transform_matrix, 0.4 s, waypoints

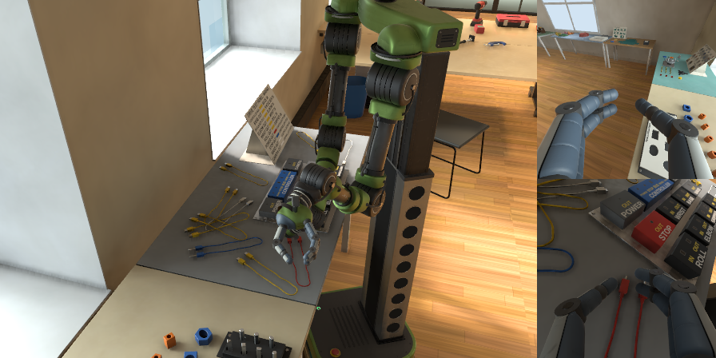R 339 -3 62, -7 -73 -68, -94 -18 29, 24, tips 0 -21 145, 12 20 146, -12 20 146. L 470 639 512, 15 92 -35, 98 -19 -8, 24, tips 0 21 145, 12 -20 146, -12 -20 146. Base. Camera 700 1493 1313, -16 -82 -55, -98 20 -2
right matrix: 0.335 -0.940 -0.073 0.339 -0.663 -0.180 -0.727 -0.003 0.670 0.291 -0.683 0.062; gripper: 0.024; thumb: 0.000 -0.021 0.145; index: 0.012 0.020 0.146; middle: -0.012 0.020 0.146
left matrix: 0.144 0.978 0.153 0.470 0.329 -0.193 0.924 0.639 0.933 -0.083 -0.349 0.512; gripper: 0.024; thumb: 0.000 0.021 0.145; index: 0.012 -0.020 0.146; middle: -0.012 -0.020 0.146
base: 0.000 0.000 0.000

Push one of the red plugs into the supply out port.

right matrix: 0.351 -0.934 -0.059 0.336 -0.644 -0.196 -0.740 -0.004 0.680 0.298 -0.670 0.047
left matrix: 0.144 0.978 0.153 0.470 0.327 -0.193 0.925 0.639 0.934 -0.083 -0.347 0.512
